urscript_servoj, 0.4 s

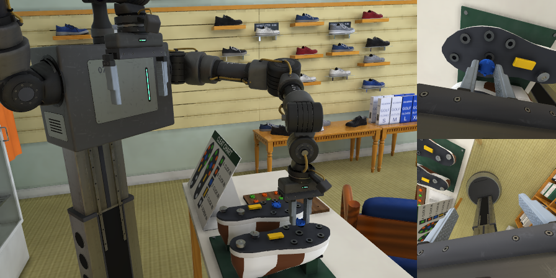R joints 160 14 -129 125 -36 47 -159, 366 -126 1355, 0 0 -100, 0 -100 0, 110. L joints 85 21 -107 78 -71 0 108, 575 202 977, 0 0 -100, -63 -78 0, 29. Torso joints 894. Base. Camera 908 -529 1442, -64 72 -28, 76 65 -5
servoj([2.8009, 0.2422, -2.2491, 2.1896, -0.6247, 0.8122, -2.7809]) # right
rq_move(0) # right
servoj([1.4905, 0.3698, -1.8739, 1.3573, -1.2356, -0.0033, 1.8915]) # left
rq_move(189) # left
set_torso([0.894])
set_base([0.000, 0.000, 0.0000])

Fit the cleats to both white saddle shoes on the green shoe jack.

servoj([2.8007, 0.2448, -2.2507, 2.1906, -0.6247, 0.8116, -2.7828]) # right
servoj([1.4636, 0.3385, -1.8803, 1.3056, -1.2127, -0.0129, 1.8735]) # left
rq_move(255) # left
set_base([0.000, 0.000, -0.0003])
